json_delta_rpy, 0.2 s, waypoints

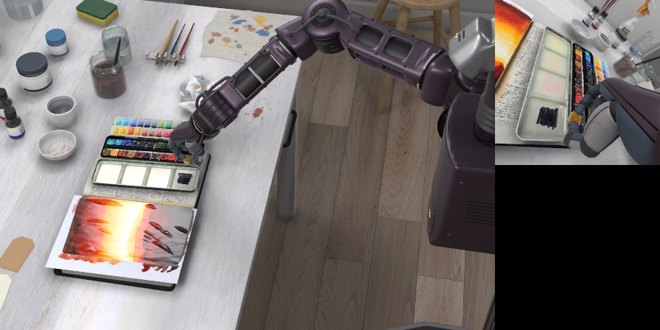R 616 -194 53, -7 3 -100, 91 -40 -8, 5, tips 15 26 90, 16 49 92, 5 37 53, -8 35 47, -18 35 43. Camera 219 948 1324, 16 -66 -73, -98 -20 -3

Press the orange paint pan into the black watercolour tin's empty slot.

{"arm": {"position": {"x": -2.2, "y": -22.1, "z": 0.6}, "rotation": {"roll": 0.2, "pitch": -0.1, "yaw": 8.7}, "grip": 0.00, "thumb": {"thumb_x": 0.8, "thumb_y": 5.6, "thumb_z": -2.6}, "index": {"index_x": 0.8, "index_y": -6.7, "index_z": -3.4}, "middle": {"middle_x": 0.0, "middle_y": -0.4, "middle_z": 0.3}, "ring": {"ring_x": 0.0, "ring_y": 0.2, "ring_z": -0.3}, "little": {"little_x": 0.2, "little_y": 0.1, "little_z": 0.1}}}
